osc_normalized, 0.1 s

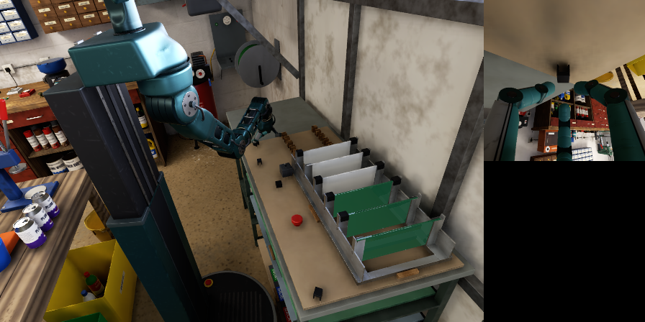R 244 546 63, -45 36 -82, -87 -41 29, 33, tips 0 -24 153, 22 12 153, -21 12 153. Base. Camera 307 -666 766, -10 82 -57, 99 3 -14

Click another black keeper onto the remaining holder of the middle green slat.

[0.001, 0.000, -0.007, 0.000, 0.000, 0.000, 0.56, 0.000, 0.000, 0.000, 0.000, 0.000, 0.000, 0.000, 0.000, 0.000, 0.000, 0.000, 0.000]
